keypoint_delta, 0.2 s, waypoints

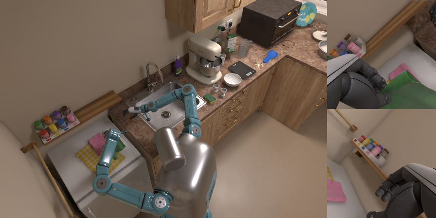R -353 1350 1118, -58 82 4, -81 -58 3, 32, tips 15 23 124, 21 70 126, 4 70 125. L -432 1271 862, -7 100 6, 72 9 -68, 1, tips 15 -42 122, 21 -57 124, 5 -58 124. Base. Camera 2399, -5 75 66, 100 6 0

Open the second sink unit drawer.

R500494484499500512494493525t500500500m500500500 L501498483493500505499500498t502487495i499509497m500504499 B500500500
